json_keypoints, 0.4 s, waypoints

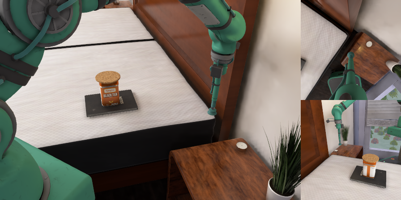R 700 -196 126, 0 1 -100, 0 -100 -1, 40. Camera -56 -382 674, 72 42 -55, 51 -86 0
{"arm": {"points": [700.8, -196.5, 246.3, 700.5, -165.7, 126.5, 700.4, -225.7, 126.1]}}

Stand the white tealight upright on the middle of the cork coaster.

{"arm": {"points": [712.7, -301.2, 203.3, 712.8, -271.3, 83.2, 712.8, -331.3, 83.3]}}
